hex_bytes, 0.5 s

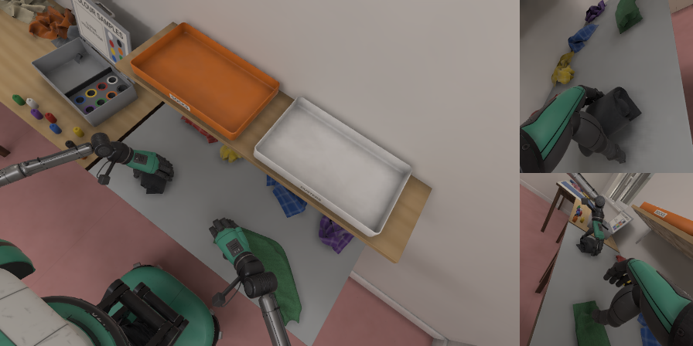R -21 855 148, -18 94 29, -53 -34 78, 60, tips 15 9 124, 21 84 125, 4 85 125, -13 85 122, -28 86 110. L -277 964 386, 1 100 0, -100 1 2, 96, tips 15 12 123, 21 -106 124, 4 -106 125, -13 -107 122, -28 -104 102. Base. Camera 978, 10 91 40, 99 -11 0

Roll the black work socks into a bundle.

8008008008008008005FB8008008008008008008008008008008008008008008007F88097F38008008002BE80074881E8018C181A80188D7FF7FF88380080485B830800800800
